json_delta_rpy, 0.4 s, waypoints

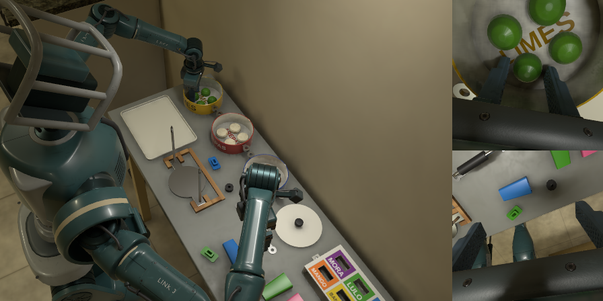R 380 -280 247, 1 0 -100, -12 -99 0, 110. L 508 382 29, 0 0 -100, -63 -78 0, 43. Base. Camera 63 -684 1214, 29 53 -80, 90 -44 4

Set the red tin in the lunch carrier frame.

{"right": {"position": {"x": -0.4, "y": 0.0, "z": 0.2}}, "left": {"position": {"x": -2.4, "y": -17.5, "z": 55.9}, "rotation": {"roll": 0.0, "pitch": -0.1, "yaw": -9.0}, "grip": 0.36}}
